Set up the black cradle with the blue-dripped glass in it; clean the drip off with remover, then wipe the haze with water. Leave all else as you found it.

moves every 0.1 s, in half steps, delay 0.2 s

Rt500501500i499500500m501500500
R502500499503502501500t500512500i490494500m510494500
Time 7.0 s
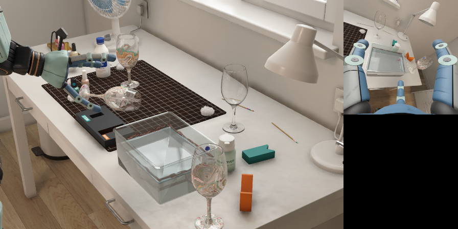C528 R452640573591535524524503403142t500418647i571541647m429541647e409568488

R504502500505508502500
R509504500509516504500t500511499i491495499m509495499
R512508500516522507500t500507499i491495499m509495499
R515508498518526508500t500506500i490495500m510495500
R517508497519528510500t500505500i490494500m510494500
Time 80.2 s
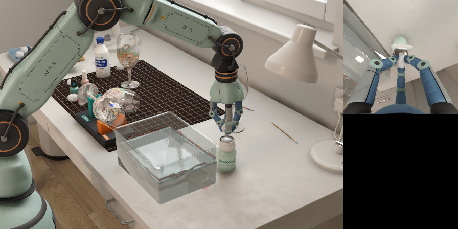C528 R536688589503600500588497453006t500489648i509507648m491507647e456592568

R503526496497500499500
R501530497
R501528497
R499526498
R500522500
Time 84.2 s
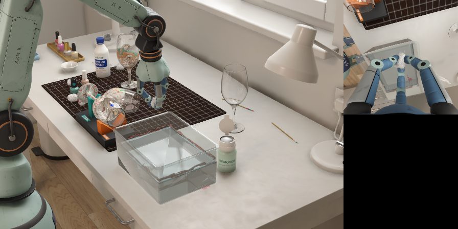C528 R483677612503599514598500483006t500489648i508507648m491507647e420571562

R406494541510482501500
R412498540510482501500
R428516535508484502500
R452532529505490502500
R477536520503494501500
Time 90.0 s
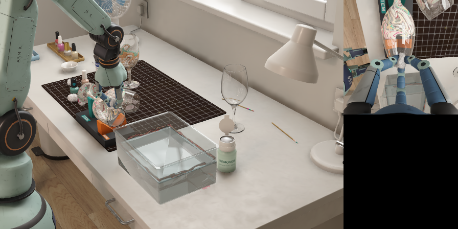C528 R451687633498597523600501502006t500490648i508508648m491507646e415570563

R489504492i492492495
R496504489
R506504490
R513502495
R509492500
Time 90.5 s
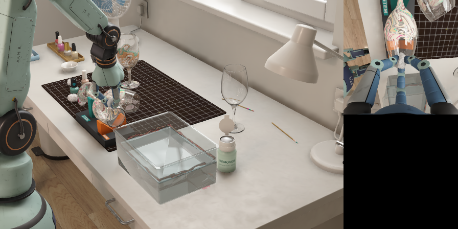C528 R449687632498597524600501502006t500490648i508508648m491507646e414569562

R503482498i493493496
R503476489t500506497m504496498
R509474479
R512482477i493494496
R511490483
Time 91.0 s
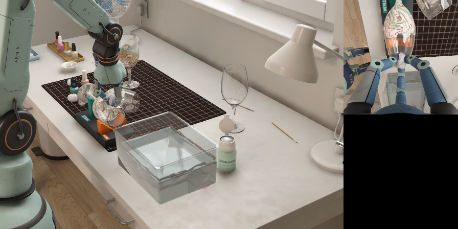C528 R451684631498597524600501502006t500489648i508507648m491507647e413569560

R506496490
hold
hold
hold
R502484499
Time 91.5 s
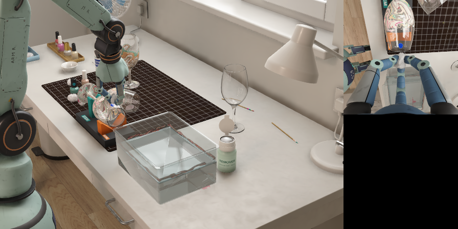C528 R453681627498597524600501502006t500489648i508508648m490507647e411568557

R506470499497502499500
R528474517497508499500
R548488542497514499500
R564512558497516499500
R570534564497514499500
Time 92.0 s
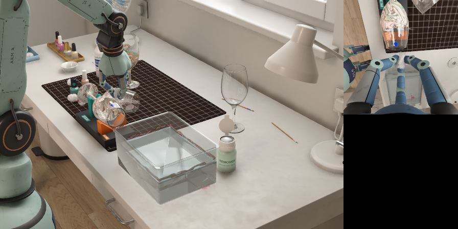C528 R457676629499598522600501498006t500489648i508508648m490506647e411568557

R569552562497514499500
R563560559499514498500
R558568555499512498500t500507497i493493496m505496497
R554574548499512498500m506496497
R543580540499512498500t500508497i492493495
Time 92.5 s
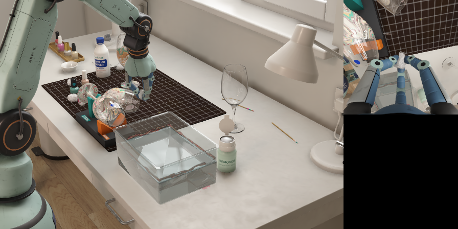C528 R475688646502598519599501485006t500489648i508508648m490506647e426576575

R534582532501510497500
R518578520t500508496
R508570510
R502554503
R501536502500500500500t500506497i494493496m505496498
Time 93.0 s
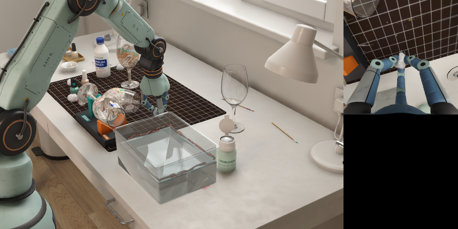C528 R484709654504598518597500478006t500490648i508507648m490507647e439590590

R500518500
R500506500
Rt500507497m505496497
hold
Ri494494496
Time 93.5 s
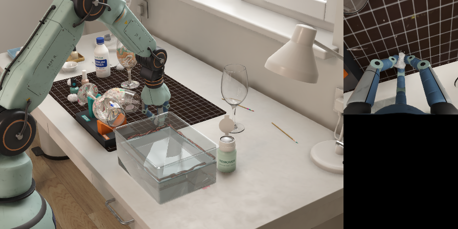C528 R484716655504598518597500478006t500489648i508507648m490507647e442594594

R499498503t500500499i500498498m499500499
R499494503502500499500t500488499i511504499m489505500
Rt500480499i518508499m482509500
R500496500t500481499i519509499m482509500
Ri513507499m489506500
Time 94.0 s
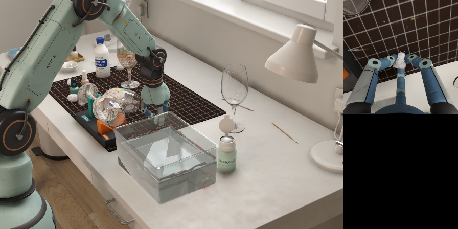C528 R484715655505598519597500478017t500482648i513509647m486509647e441594593

R500498500i506503500
Rt500499500
hold
Rt500501500
hold
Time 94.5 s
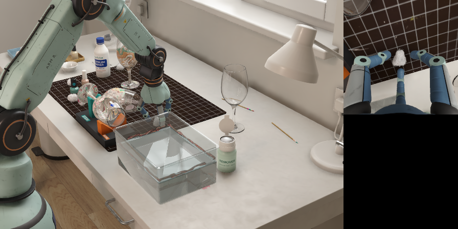C528 R484715655505598519597500478049t500467647i529516647m472516647e441593593

Rt500506500i495497500m505498500
hold
Rt500506500i495497500m505497500
Rt500506500i495497500m505497500
Rt500506500i495497500m505497500
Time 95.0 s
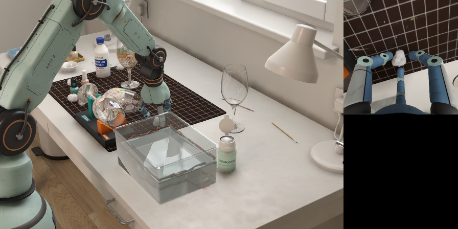C528 R484715655505598519597500478040t500472647i525514647m476514647e441593593

Rt500506500i495497500m505497500
Rt500506500i495497500m505497500
Rt500506500i495497500m505497500
Rt500506500i495497500m505497500
Rt500506500i494497500m505497500
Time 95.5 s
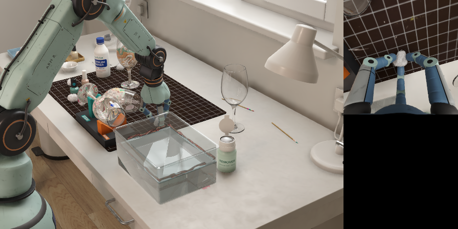C528 R484715655505598519597500478024t500481647i518510647m482510647e441593593

Rt500506499i494497499m505497499
Rt500506499i494497499m506497499
Rt500506499i494496499m506497499
Rt500506499i494497499m505497499
Rt500506499i494496499m506496499
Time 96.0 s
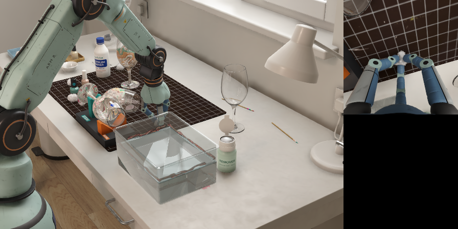C528 R484715655505598519597500478011t500488647i512507647m488508647e441593593

Rt500506499i493496499m506496499
Rt500501499
Rt500504498i495496497m505496497
Rt500508496i490494494m510494494
Rt500512495i486492492m514492492
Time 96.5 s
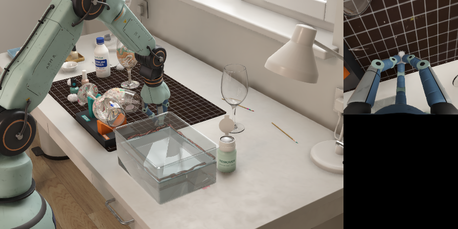C528 R484715655505598519597500478006t500490648i509506649m490507649e441593593

Rt500513494i485491491m515491491
hold
hold
R500484500t500511495i487492492m512492493
R501464497t500510496i488492493m511492494
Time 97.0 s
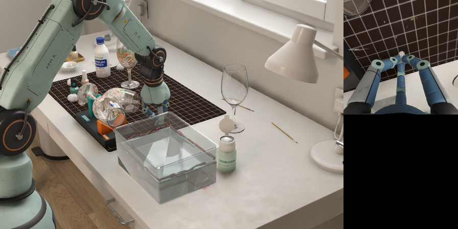C528 R484715655505598519597500478004t500491647i508506648m491506648e441593593

R508440489500502500500t500509496i489493493m510493494
R517422477498504501500i490493494
R528414464497504502500m510493495
R535414455497506502500t500508496
R541414450495508503500m509494495
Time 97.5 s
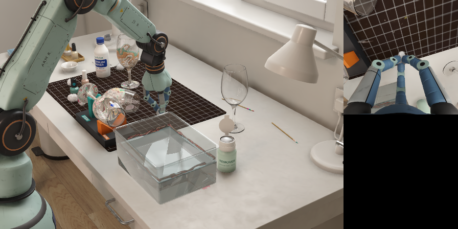C528 R486700651505598518597500476004t500491648i508506648m491506648e438588588

R542418447494508501500i491493495
R545426441494506501500
R551430435494506501500
R555438430496508500500
R558448427496508500500
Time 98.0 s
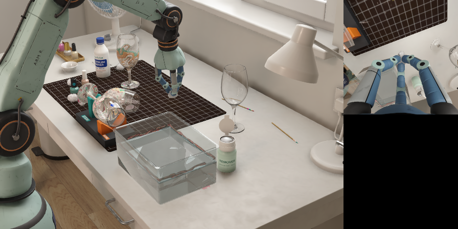C528 R498678637504599514595500470004t500491648i509506649m491506648e434581577

R558458424494508501500
R561466420494508501500
R563478419494508501500
R564488418494508501500
R563508419494508501500
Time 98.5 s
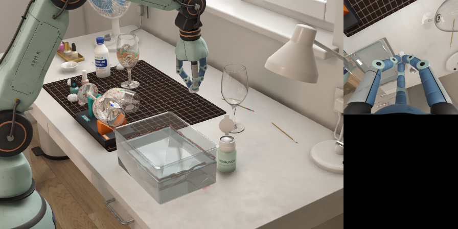C528 R515665616504599510593500463004t500491648i509506649m491507648e437580571

R563526419494510501500
R559542426494510501500i491494494
R551554435494508501500
R536564453496506500500
R521566472497504499500
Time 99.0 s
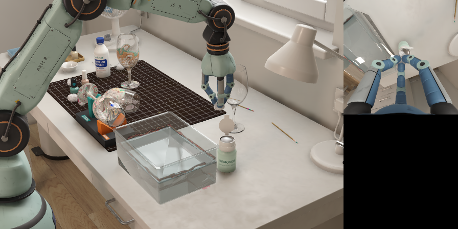C528 R531671594503600504590500455004t500491648i509506648m491507648e447585567

R509556488497502499500
R503540498
R500522500
R498508501
hold
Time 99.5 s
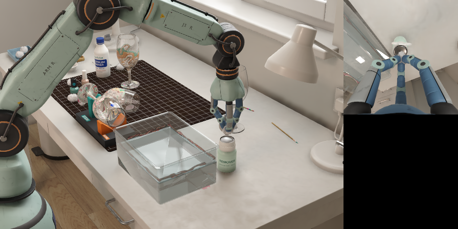C528 R536686589502600502588499453004t500491648i509506648m491507648e455591567

R501500502
hold
R500500500
R500502500
R501512502
R501524502
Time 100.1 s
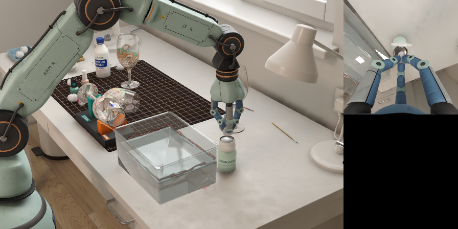C528 R536686589503600502588499453004t500491648i509506648m491507648e455592567

R501528502
R501526502
R500526500
R500524500
R500522500
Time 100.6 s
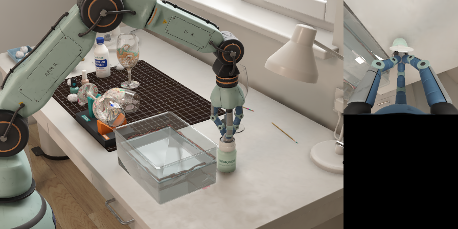C528 R536692589503600502588499453004t500491648i509506648m491507648e457593568

R500520500
R500516500
hold
hold
R500518500
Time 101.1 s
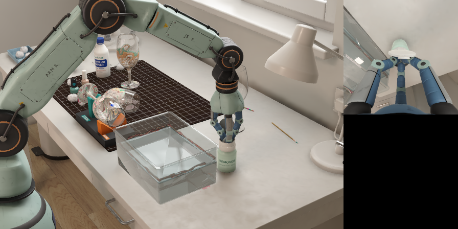C528 R536695589503600502588498453004t500491648i509506648m492506647e458595568

R500520500
Ri491494496
hold
hold
R501510497
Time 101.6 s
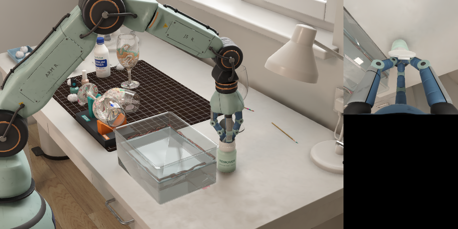C528 R536695589504600502588498453004t500491648i508506647m491506647e458595568

R501496497
R500476500
R500458500
R500458500
R500470500t500507497i492495496m507495497
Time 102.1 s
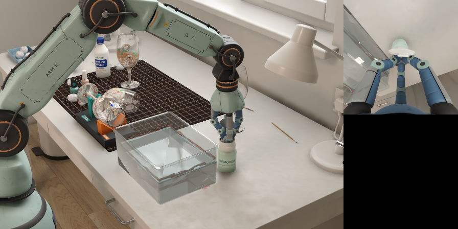C528 R536693589503600502588498453004t500491648i509506648m491506648e457594568

R500484500
Rm507495496
hold
hold
R502484499
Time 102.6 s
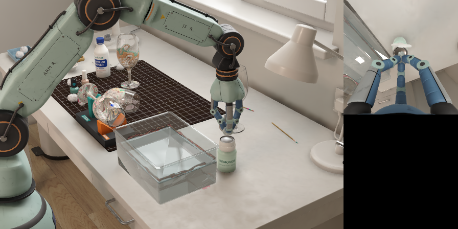C528 R536686589503600502588499453005t500491648i509506649m490507649e455592567

R498468501
R480460509502496499500
R458462519504490500500
R433474528505486502500
R415488536508482502500
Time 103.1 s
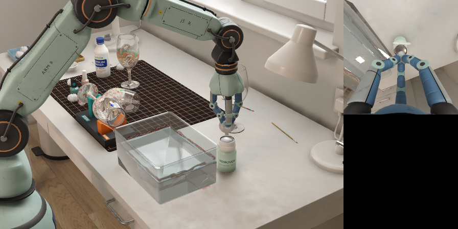C528 R534681590503600503589499454005t500491648i509506649m491507648e453589567

R406494541508482502500
R406494541507482501500
R406494541507484501500
R406494541505486502500
R406494541505486502500
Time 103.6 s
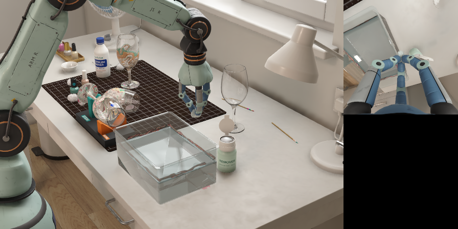C528 R512676600502600509595501469005t500491648i509506649m491507648e436578566

R406496541506486503500i491494495m508494496
R408496540506486503500t500508496m509494495
R409494542508486502500
R406494541507484501500
R406494541507482501500
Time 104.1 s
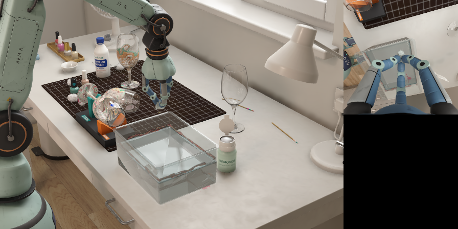C528 R486675611500599515598503482005t500491648i509506649m491507648e420571562

R409494542508482502500
R412498540509482504500
R430514534508484502500
R452530529505488502500
R475536521
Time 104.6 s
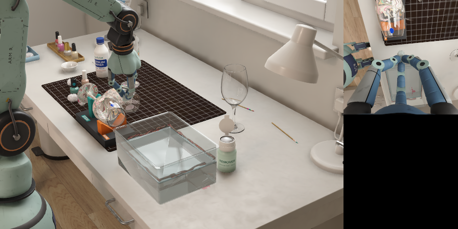C528 R460673622496598521600504498004t500491648i509506649m491507648e409568555

R492532511t500507497i492495495m507495496
R498518505
R501508502
R500502500
hold
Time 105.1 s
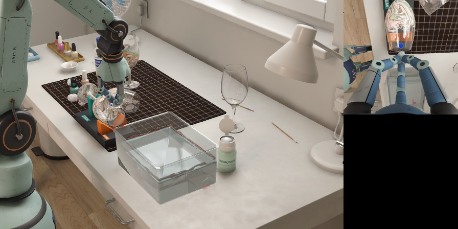C528 R453681627495597523600505503005t500491648i509506648m490507648e412568558

hold
hold
R499500503
R498502505
R496504509
R496506509
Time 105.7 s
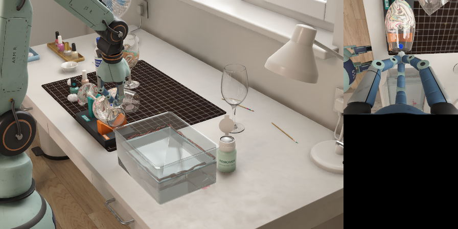C528 R453681627495597523600505503005t500491648i509506648m490507648e412568558

R496506509
R496504509
R497504511
R497504511
R494504510
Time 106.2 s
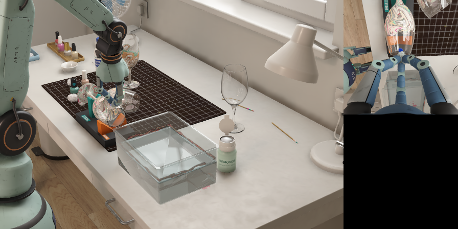C528 R452683630495597523600505503005t500491648i509506648m490507648e413569560

R496506509
R497508506
R497508506
R497510506
R498510505
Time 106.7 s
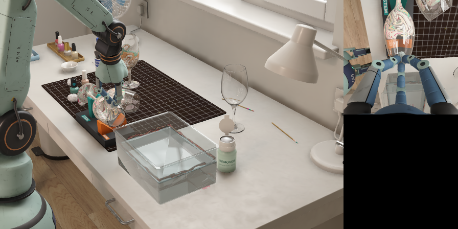C528 R451684632495597523600505503005t500491648i509506648m490507648e414569561

R500498500
hold
hold
R500500500
hold
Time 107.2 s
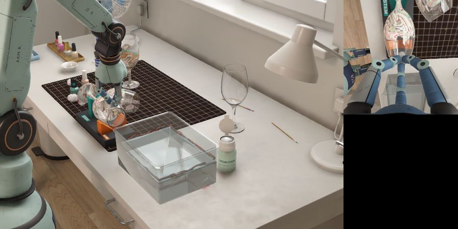C528 R451685633495597523600505503005t500491648i509506648m490507648e414570562

hold
R495502498
R491504496
R499504494
R509502495
R514502504
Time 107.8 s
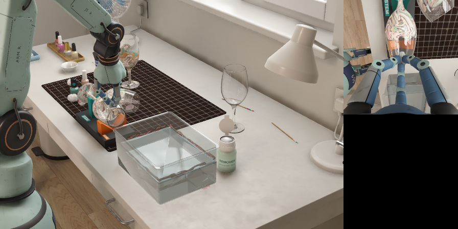C528 R450685632495597523600505503005t500491648i509506648m490507648e414569561

R512500509
R505498513
R495498512
R489498504
R486500496
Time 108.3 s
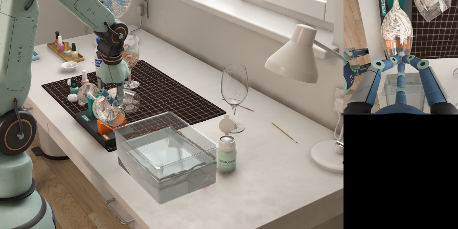C528 R452685634495597523600505503005t500491648i509506648m490507648e415570563

R491502489
R498504485
R507504492
R513502502
R512500509
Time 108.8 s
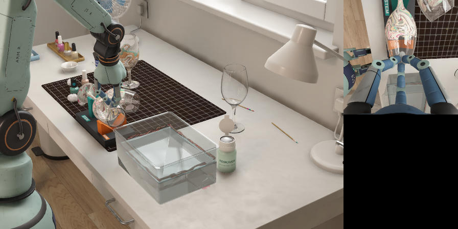C528 R450685632495597523600505503005t500491648i509506648m490507648e414569561

R507498512
R497498511
R488498507
R485500497
R488502491
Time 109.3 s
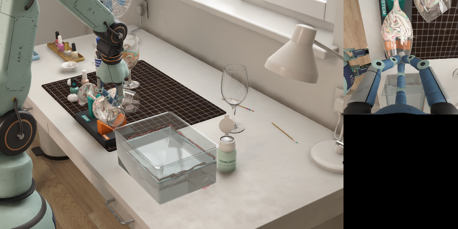C528 R451685634495597523600505503005t500491648i509506648m490507648e415570563

R500502488
R510502490
R512502498
R513502507
R507500512
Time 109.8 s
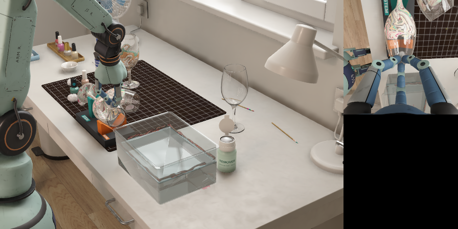C528 R451685632495597523600505503005t500491648i509506648m490507648e414569561

R498498513
R490498506
R485498497
R488502491
R493504488
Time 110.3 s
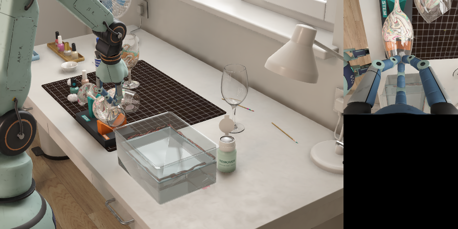C528 R451685634495597523600505503005t500491648i509506648m490507648e415570563

R507504492
R516500496
R514490497
R507480492
R508478482
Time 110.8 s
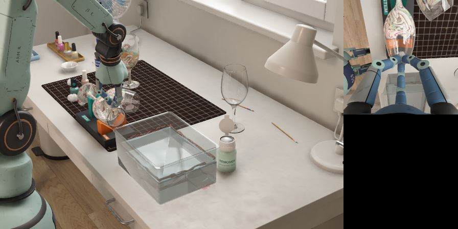C528 R452685632495597523600505503005t500491648i509506648m490507648e414569562

R514484476
R511494483
hold
hold
hold
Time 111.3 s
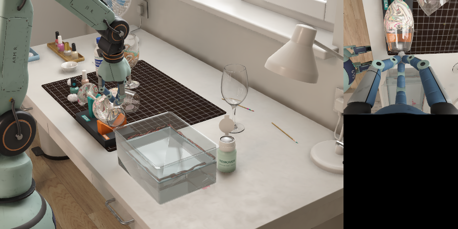C528 R454681627495597523600505503005t500491648i509506648m490507648e412569558

R501484497
R505472497500502500500
R522482506500512500500
R539500522499522503500
R552512533499530503500
R560520538501534502500
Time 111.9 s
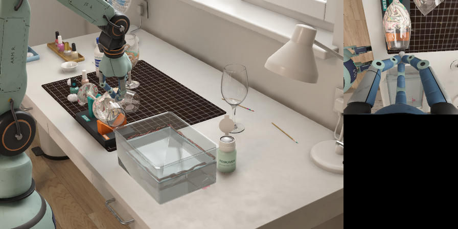C528 R456677628496597524600505499005t500491648i509506648m490507648e411568557

R567524543501536502500
R574526546501536502500
R578528550503536501500
R585530554502534499500
R585530554500534500500i492494496m508494496
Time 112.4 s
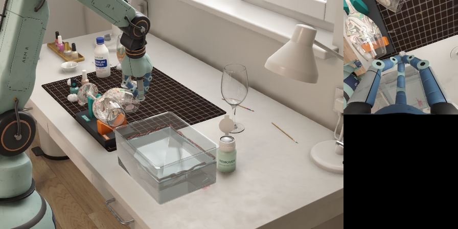C528 R473682638500597524595508469005t500491648i509506648m490507648e423574570

R585530554501534502500m509494495
R585530554503534501500t500508496i491494495
R585530554502534499500
R582528553502534499500
R578528550502536499500
